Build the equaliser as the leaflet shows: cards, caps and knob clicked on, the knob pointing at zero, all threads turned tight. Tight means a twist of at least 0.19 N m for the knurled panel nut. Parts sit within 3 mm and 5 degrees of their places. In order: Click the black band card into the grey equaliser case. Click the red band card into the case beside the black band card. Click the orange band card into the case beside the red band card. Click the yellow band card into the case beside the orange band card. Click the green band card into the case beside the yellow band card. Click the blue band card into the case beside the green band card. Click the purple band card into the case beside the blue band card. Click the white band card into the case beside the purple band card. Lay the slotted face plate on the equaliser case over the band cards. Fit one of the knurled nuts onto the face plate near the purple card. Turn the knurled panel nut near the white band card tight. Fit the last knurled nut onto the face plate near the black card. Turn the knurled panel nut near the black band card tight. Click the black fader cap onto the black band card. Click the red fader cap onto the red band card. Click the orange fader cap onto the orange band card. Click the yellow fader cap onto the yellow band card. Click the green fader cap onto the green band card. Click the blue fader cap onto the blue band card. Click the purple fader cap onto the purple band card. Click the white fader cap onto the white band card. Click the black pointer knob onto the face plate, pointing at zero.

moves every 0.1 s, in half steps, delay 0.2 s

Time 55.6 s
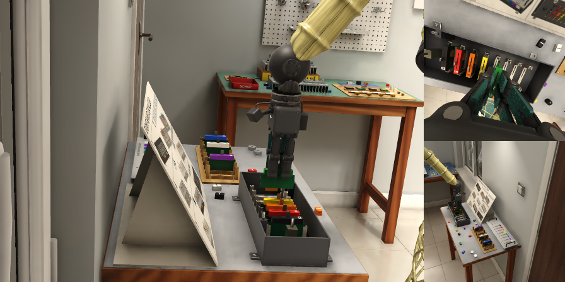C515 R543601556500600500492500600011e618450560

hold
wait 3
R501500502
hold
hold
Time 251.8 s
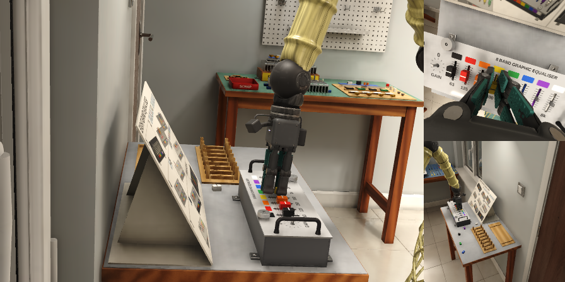C515 R540608549495599487492512599013e586445594

hold
R501500502502500499500
hold
R502500499
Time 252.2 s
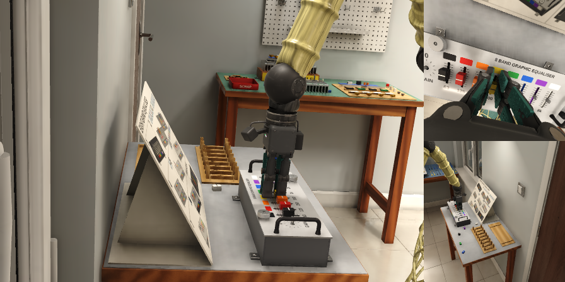C515 R540610548500600500493500600013e590448584

R502502499
R501508502
R501516502
R501524502
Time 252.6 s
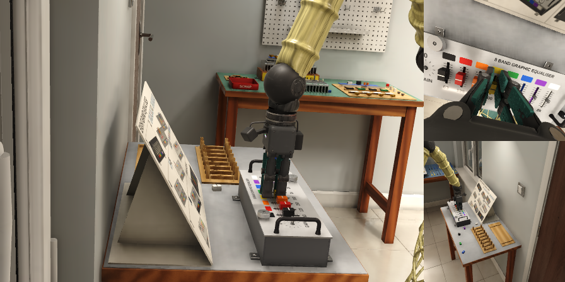C515 R540610548500600500493500600013e590449583

R501530502
hold
hold
R501520502
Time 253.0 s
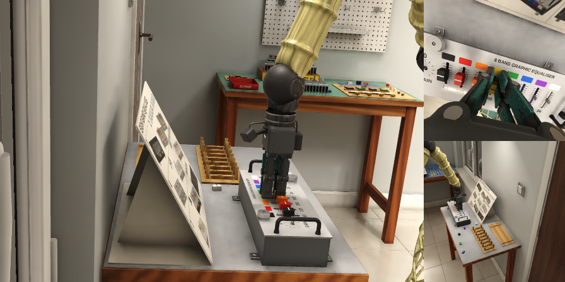C515 R540610549501600500493500600013e589449583

R501510502
R503502501
R503496501
R503494501
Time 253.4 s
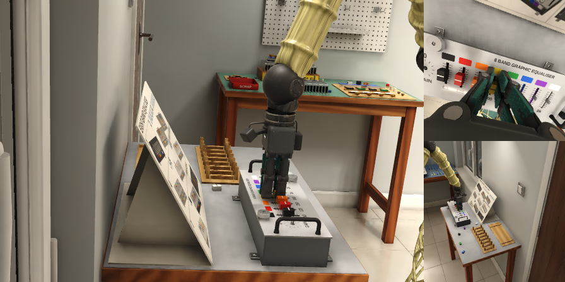C515 R540610549501600500493500600013e589449584

hold
hold
R503494501500500500510
R503494501500500500507
hold
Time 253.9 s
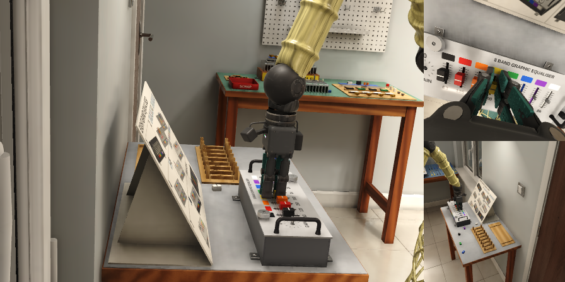C515 R540610549500600500493500600013e590449583

R500498500
hold
hold
hold
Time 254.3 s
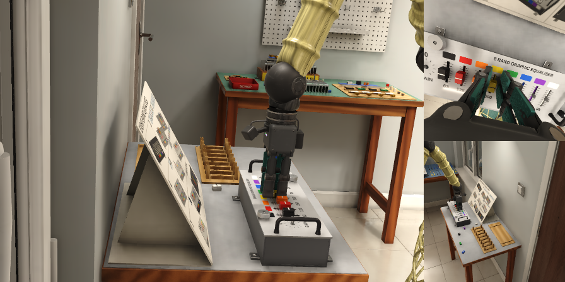C515 R540610549500600500493500600020e590448584

R502474504500502500500
R502448510500504500500
R509430533500514500500
R515432559500528500518
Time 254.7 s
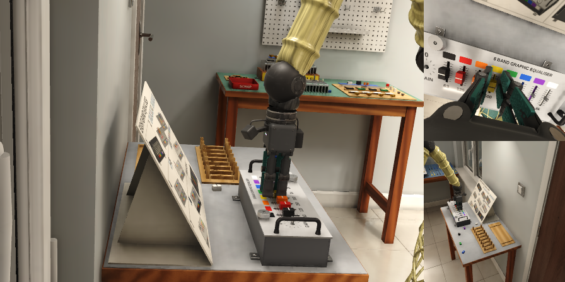C515 R540608549500600500493500600020e591447584

R520456590500542500500
R524488612502550499500
R526506621502554499500
R527512624502556499500
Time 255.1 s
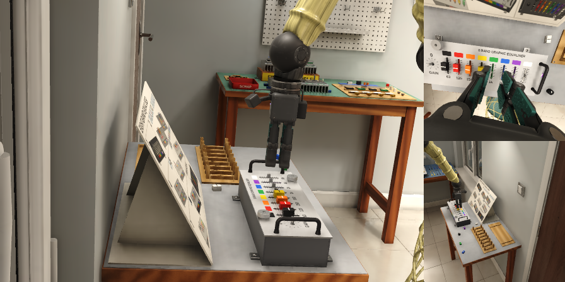C515 R543595562499600499513501599036e600436593

R527514624502556499500
R528514626502558499500
R527514624502556499500
R526514625502556499500
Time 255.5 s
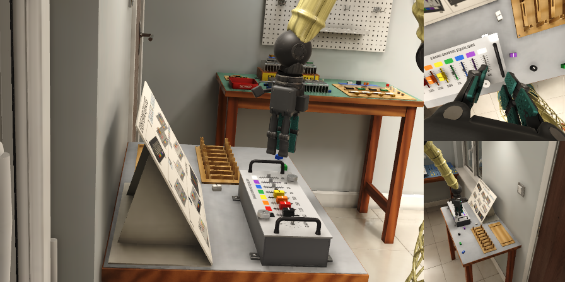C515 R548596589500600500553501585038e601432602

R527514624502556499500
R527514624502556499500
R526516625503558501500
R526520621503556501500
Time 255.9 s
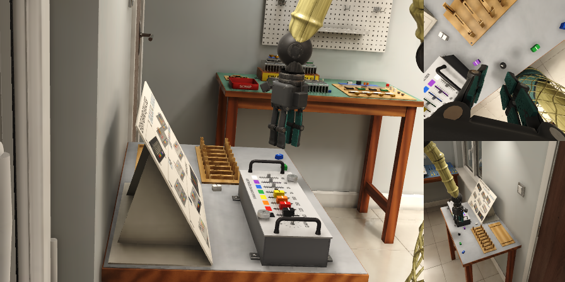C515 R554599616500600499584500555038e597430615

R522540603502546499500
R517558578502536499500
R509562547502520499500
R502552519503508501500
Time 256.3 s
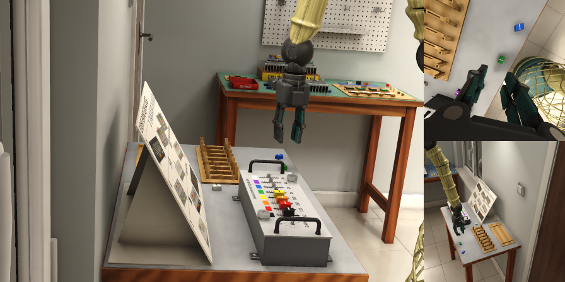C515 R559605642500600499598500517038e588431634

R502528504
hold
hold
hold
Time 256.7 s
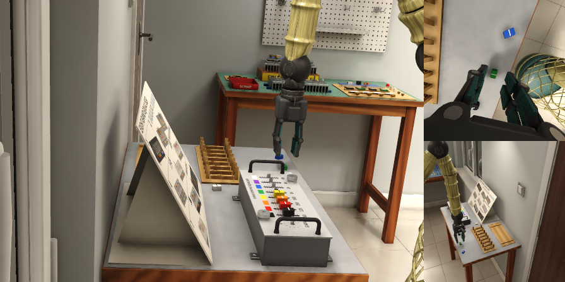C515 R560616648500600500600500507038e577439644

hold
hold
hold
hold
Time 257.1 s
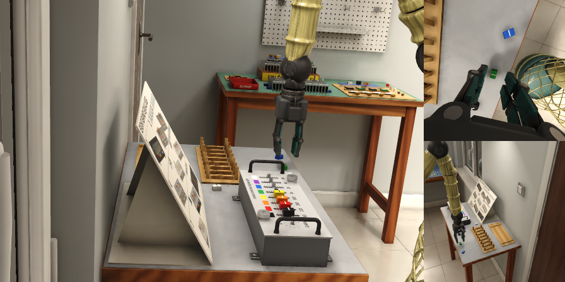C515 R560616648500600500600500508038e577439644

R499524498500498500490
R498546496500494500500
R499552498
R500542500
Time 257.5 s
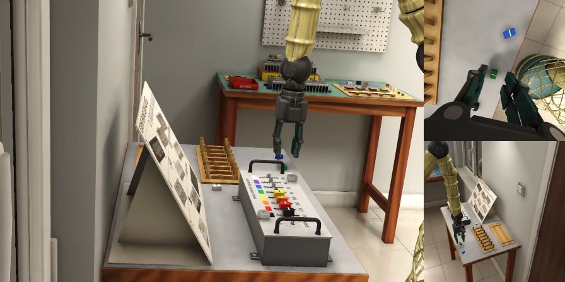C515 R561617648500600500600500508035e575441645

R502522499
hold
R502500499500500500490
R500500500500500500472
